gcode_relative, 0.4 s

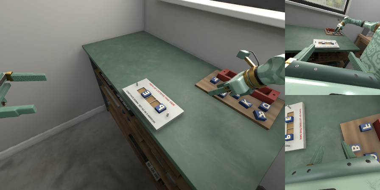R 538 -310 85, 47 35 -81, 60 -80 0, 56. L 399 275 214, 29 -93 -21, -95 -30 -2, 110. Base. Camera 172 0 433, 70 0 -72, -1 -100 0

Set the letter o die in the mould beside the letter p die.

T1 G91 G1 X19.2 Y-91.2 Z-3.2 A0.2 B-0.4 C0.6 S56.1
